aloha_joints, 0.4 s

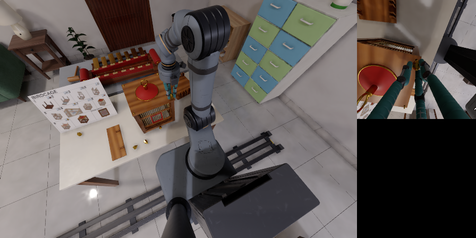R joints 16 -22 3 126 -16 60 -159, 462 -16 305, 0 0 -100, -52 -85 0, 24. Torso joints 777. Base. Camera 1 142 874, 45 -20 -87, -41 -91 0
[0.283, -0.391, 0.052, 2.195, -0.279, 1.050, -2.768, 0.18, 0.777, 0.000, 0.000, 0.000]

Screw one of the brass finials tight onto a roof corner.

[0.295, -0.387, 0.068, 2.208, -0.268, 1.014, -2.772, 0.13, 0.777, 0.000, 0.000, 0.000]
